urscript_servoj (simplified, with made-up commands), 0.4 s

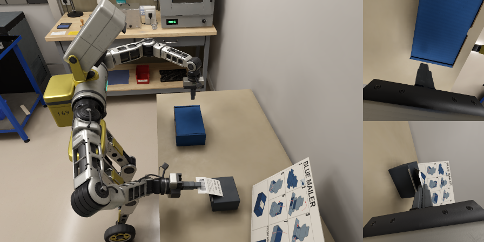R joints 67 85 -122 118 -56 -60 47, 434 -402 115, 99 -10 -13, 13 -1 99, 0. L joints 91 26 -95 72 92 -86 -51, 540 137 152, 0 0 -100, -99 12 0, 0. Torso joints 445. Base. Camera 267 -887 945, 15 72 -68, 98 -20 0
right: servoj([1.1753, 1.4857, -2.1206, 2.0657, -0.9756, -1.0418, 0.8271])
right: rq_move(255)
left: servoj([1.5885, 0.4462, -1.6610, 1.2592, 1.6141, -1.4932, -0.8851])
left: rq_move(255)
set_torso([0.445])
set_base([0.000, 0.000, 0.0000])

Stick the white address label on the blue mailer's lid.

right: servoj([1.1862, 1.3711, -2.0404, 2.3118, -0.6874, -1.2111, 0.4911])
left: servoj([1.5889, 0.4471, -1.6610, 1.2612, 1.6137, -1.4931, -0.8840])
set_base([0.000, 0.000, -0.0001])
